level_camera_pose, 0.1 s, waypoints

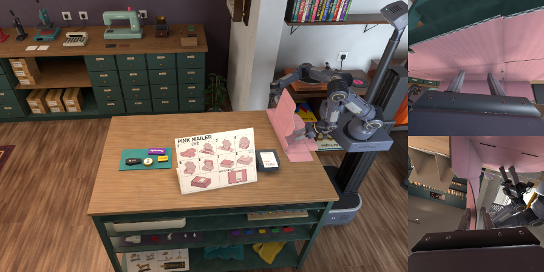R 516 1112 1618, -4 -6 -100, 95 31 -6, 24. L 608 1231 1420, -71 66 24, -32 0 -95, 54. Base. Camera 1249, 0 66 75, 100 -1 0
R629778654496494400595531494024 L652808605429566524468500405054 B500500500

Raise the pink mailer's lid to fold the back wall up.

R618775656490500401599498490024 L652810605431569523468500405054
